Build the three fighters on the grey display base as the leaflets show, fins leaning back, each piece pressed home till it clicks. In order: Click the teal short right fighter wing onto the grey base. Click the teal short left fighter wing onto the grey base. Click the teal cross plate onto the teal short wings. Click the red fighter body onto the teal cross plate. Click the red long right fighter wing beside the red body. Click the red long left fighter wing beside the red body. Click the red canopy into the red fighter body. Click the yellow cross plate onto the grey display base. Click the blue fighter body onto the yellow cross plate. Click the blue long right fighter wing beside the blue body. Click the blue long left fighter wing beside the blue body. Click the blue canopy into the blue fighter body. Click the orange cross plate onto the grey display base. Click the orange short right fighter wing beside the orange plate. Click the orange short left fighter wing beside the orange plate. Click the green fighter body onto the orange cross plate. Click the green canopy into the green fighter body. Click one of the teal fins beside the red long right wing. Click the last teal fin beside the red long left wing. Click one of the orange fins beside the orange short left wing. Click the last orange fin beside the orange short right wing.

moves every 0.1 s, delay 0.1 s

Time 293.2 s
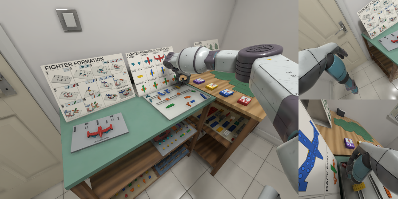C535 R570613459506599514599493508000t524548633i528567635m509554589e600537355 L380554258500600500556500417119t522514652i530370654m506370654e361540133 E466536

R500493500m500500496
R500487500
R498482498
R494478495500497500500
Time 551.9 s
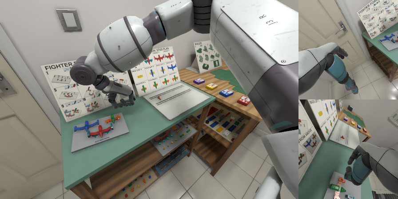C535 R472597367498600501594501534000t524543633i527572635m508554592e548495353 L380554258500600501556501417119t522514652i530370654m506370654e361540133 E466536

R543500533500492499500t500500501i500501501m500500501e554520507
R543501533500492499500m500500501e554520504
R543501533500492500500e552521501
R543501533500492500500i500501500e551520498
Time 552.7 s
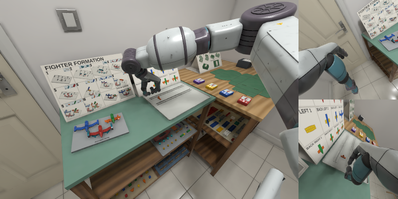C535 R508597395500600499584501554000t524544633i527573636m508554593e591512354 L380554258500600501556501417119t522514652i530370654m506370654e361540132 E466536

R529515523501496500500e528522495
R522519517501497500500e517518497
R511519509e508511499
R504516503e503506500
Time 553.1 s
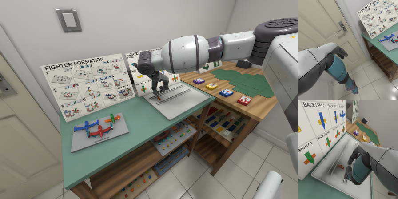C535 R520602405500600499580500560000t524544633i527573636m508554593e602520352 L380554258500600501556501417119t522514652i530370654m506370654e361540132 E466536

R500509500
R500503500
hold
hold
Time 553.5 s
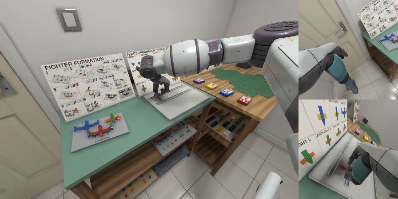C535 R522606406500600500580500560000t524544633i527573636m508554593e603521352 L380554258500600500556501417119t522514652i530370654m506370654e361540133 E466536

hold
hold
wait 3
R499493500
R499486500500498500500
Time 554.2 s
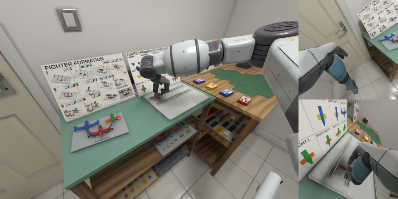C535 R522606406500600500580500560000t524544633i527573636m508554593e603521352 L380554258500600500556500417119t522514652i530370654m506370654e361540133 E466536

R499487501500491500500
R500494501499483500500e516506494
R500498501499477500500e522513492
R500498502500473500500
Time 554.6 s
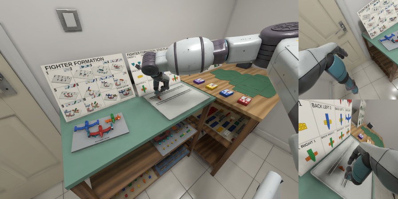C535 R521602406500600499569500572000t524544633i527573636m508554593e607522350 L380554258500600501556501417119t522514652i530370654m506370654e361540133 E466536

R499499502501471501500e529515487
R498498502500470501500e530518486
R498499502500469501500
R499500502500469501500
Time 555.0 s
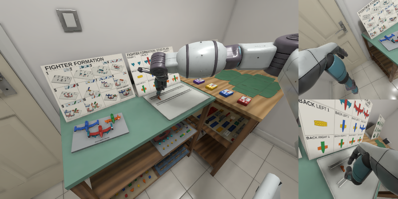C535 R520602407501600499534500594000t524544633i527573636m508554593e618528346 L380554258500600501556501417119t522514652i530370654m506370654e361540133 E466536

R499500502500469501500
R499500502500469501500
R499500502500470502500e523506483
R499500502500470502500
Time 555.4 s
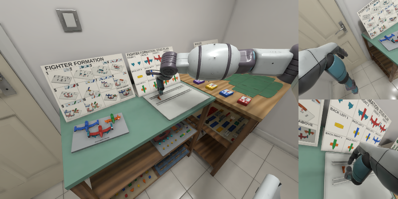C535 R520601408502600500490501599000t524544633i527573636m508554593e628532339 L380554258500600501556500417119t522514652i530370654m506370654e361540132 E466536

R498499502500469502500
R499500502500469502500
R499501503499469501500
R499501503499470501500
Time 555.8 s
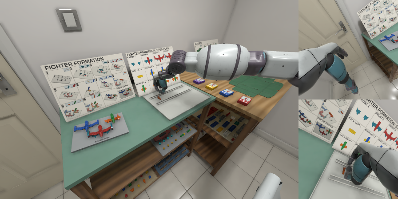C535 R519601408501600500449500586000t524544633i527573636m508554593e634534334 L380554258500600501556501417119t522514652i530370654m506370654e361540133 E466536

R498500503499470502500e502499497
R499500502500469502500
R499500502500469501500
R499502502499470501500
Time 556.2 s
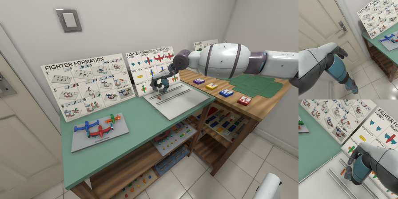C535 R519601409501600501417500555000t524544633i527573636m508554593e635535334 L380554258500600500556501417119t522514652i530370654m506370654e361540133 E466536

R498502502499470501500
R498502502499469500500
R498502502499469500500e480499516
R498502502499469500500
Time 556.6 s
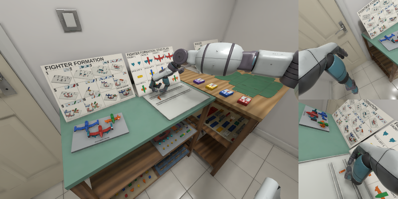C535 R518602410500600501401500515000t524544633i527573636m508554593e631536337 L380554258500600500556501417119t522514652i530370654m506370654e361540133 E466536

R498502501499470500500
R498503501498470500500e473499518
R499503501499470500500
R499503502499472500500
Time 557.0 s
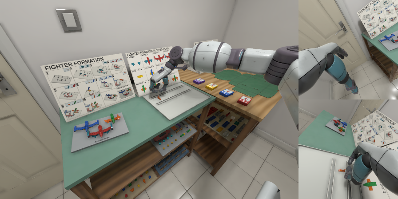C535 R518603411500600500404500472000t524544633i527573636m508554593e622536344 L380554258500600500556501417119t522514652i530370654m506370654e361540133 E466536

R499504501499476499500
R499504501499480499500e477499512
R499507500499487499500
R499510500499494499500
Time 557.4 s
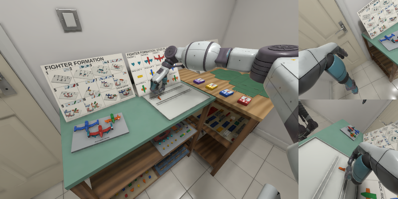C535 R517604411499600500418499442000t524544633i527573636m508554593e612536349 L380554258500600500556501417119t522514652i530370654m506370654e361540133 E466536

R500508500500498499500
hold
hold
hold
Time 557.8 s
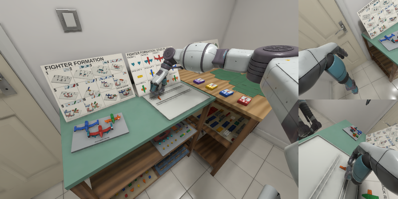C535 R517607411500600500420500440000t524544633i527573636m508554593e610537351 L380554258500600500556500417119t522514652i530370654m506370654e361540133 E466536

hold
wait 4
R502504498
R504509497
R505513496
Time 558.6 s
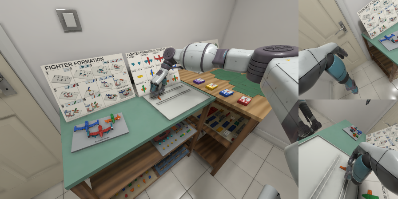C535 R518607411500600500420500440000t524544633i527573636m508554593e610537351 L380554258500600500556500417119t522514652i530370654m506370654e361540133 E466536

R504514497500500501500
R502512498
R500509500
R499505500
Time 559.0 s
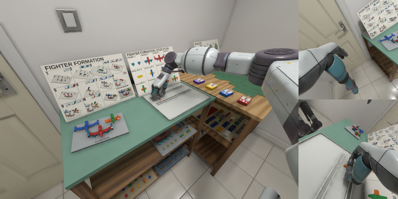C535 R519613410500600500420500440000t524544633i527573636m508554593e612539350 L380554258500600500556500417119t522514652i530370654m506370654e361540133 E466536

R500504500
hold
hold
Rt500502500i500498500
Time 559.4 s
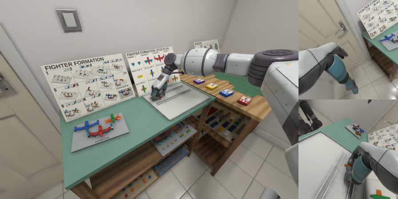C535 R519614410500600500420499440000t524544633i527573636m508554593e612540350 L380554258500600500556500417119t522514652i530370654m506370654e361540133 E466536

Rt500505500i500495500
hold
Rt500504500i501495500
Rt500501499i500498499
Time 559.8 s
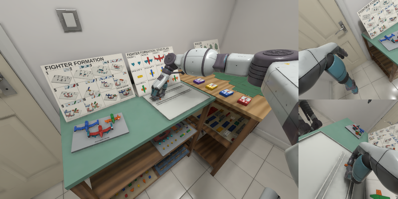C535 R519614410500600500420499440000t524547634i527570636m508554593e612540350 L380554258500600500556501417119t522514652i530370654m506370654e361540133 E466536

Rt501503497i501497497m500500497
Rt501504497i501496497m500499496
hold
Rm500500496
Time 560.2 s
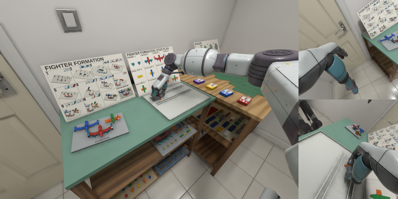C535 R519614410500600500420500440000t524547633i528569635m508554590e612540350 L380554258500600500556500417119t522514652i530370654m506370654e361540133 E466536

R500499500m500500496
R499492500m500500496e500495500
R498483499m500500496e501491499 Le500499500
R493474495e501491499
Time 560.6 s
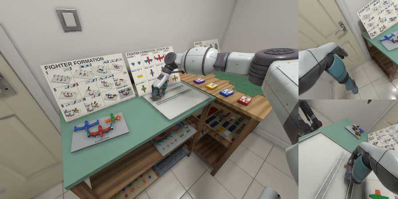C535 R519612409500600500420500440000t524547633i528569636m509553586e612539350 L380554258500600500556500417119t522514652i530370654m506370654e361540132 E466536

R486469489500501500500m500500496e502489498
R475472480500503499500e499489500
R465476473500504499500m500500497e498489500
R458484468500505500500m500501498e495491502
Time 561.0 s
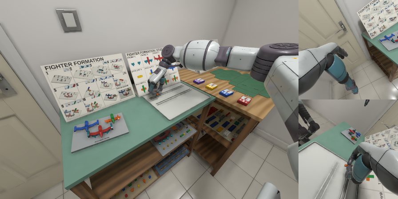C535 R511601404500600500418500442000t524547633i528569636m509554581e612535349 L380554258500600500556500417119t522514652i530370654m506370654e361540133 E466536

R456490466500505500500e493492503
R455495465500506500500m500502498e490494504
R455497466500507500500e488495505
R454499465500507501500e484495506
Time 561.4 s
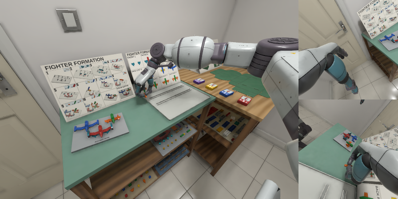C535 R493597390502600500414502449000t524547633i528569636m509555579e609531351 L380554258500600500556500417119t522514652i530370654m506370654e361540133 E466536

R454500465500506501500e482494507
R454500465500506501500e480491507
R455500465500507501500e478489507
R455501465500507501500e473490508
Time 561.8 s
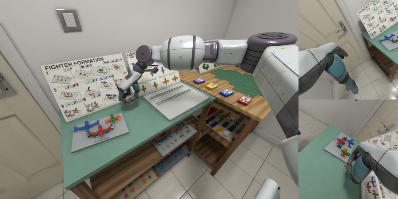C535 R474597375502600500410502457000t524547633i528569636m509556578e601528354 L380554258500600500556500417119t522514652i530370654m506370654e361540133 E466536

R454501465500506501500e470488508
R456506467500505500500
R458509469500504500500
R468518475500503501500e473497506
